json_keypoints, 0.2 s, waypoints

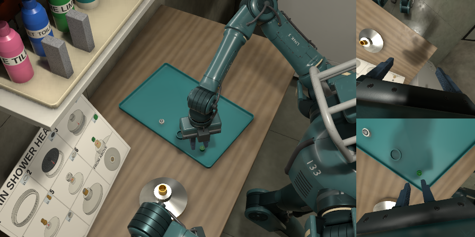R 406 -99 63, 0 1 -100, -95 -31 -1, 28. L 471 332 261, 0 0 -100, 0 100 0, 110. Base. Camera 382 638 1221, 7 -58 -81, -99 -10 -1
{"right": {"points": [405.6, -99.7, 183.1, 429.0, -91.1, 63.3, 383.3, -106.0, 62.9]}, "left": {"points": [470.9, 331.9, 381.2, 470.8, 396.7, 261.1, 470.9, 266.7, 261.2]}, "base": [0.0, 0.0, 0.000]}

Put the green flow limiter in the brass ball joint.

{"right": {"points": [397.1, -113.7, 167.6, 420.4, -105.0, 47.8, 375.3, -121.8, 47.4]}, "left": {"points": [470.9, 332.1, 381.0, 470.9, 397.0, 261.0, 471.0, 267.0, 261.0]}, "base": [-0.2, 0.0, 0.000]}
